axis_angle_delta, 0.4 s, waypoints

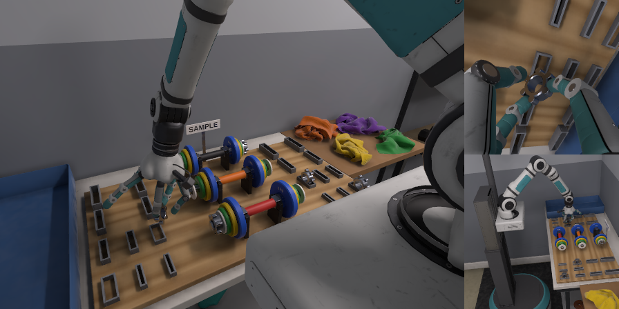R 539 243 111, 0 23 -97, 60 78 19, 158, tips 0 -43 146, 22 -5 150, 69 95 129, -69 94 129, -22 -5 150. Base. Camera -9 324 561, 76 -41 -50, -46 -89 1

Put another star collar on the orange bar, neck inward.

position: 0.9 -1.2 0.6; rotation: -0.29 0.14 -0.95 30.2; index: -1.2 0.2 -0.5; middle: 0.0 0.0 0.0; ring: 0.0 0.0 0.0; little: 1.3 0.1 -0.5
base: 0.0 0.0 0.0
